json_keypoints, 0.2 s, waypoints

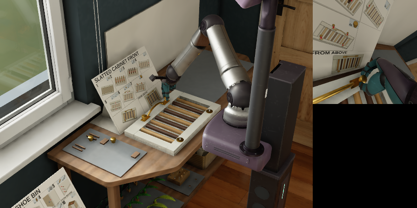R 596 -282 59, 1 0 -100, 69 -72 0, 18, tips 14 28 124, 24 60 125, 7 62 125, -10 40 57, -21 40 52. Base. Camera -540 1453 1382, 47 -69 -55, -83 -56 -1
{"arm": {"points": [594.5, -282.2, 179.4, 582.3, -268.2, 59.4, 608.8, -295.6, 59.5], "thumb": [14.1, 27.9, 124.0], "index": [23.6, 60.4, 124.7], "middle": [6.7, 61.6, 125.2], "ring": [-9.6, 40.4, 57.4], "little": [-21.2, 40.1, 52.0]}, "base": [0.0, 0.0, 0.000]}

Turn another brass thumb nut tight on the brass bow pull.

{"arm": {"points": [594.6, -280.3, 179.6, 592.3, -269.5, 59.6, 596.7, -292.4, 59.7], "thumb": [16.4, 40.8, 120.9], "index": [22.8, 57.2, 123.6], "middle": [6.2, 56.4, 123.1], "ring": [-10.6, 41.4, 56.4], "little": [-21.0, 40.8, 51.2]}, "base": [0.1, -0.1, 0.000]}
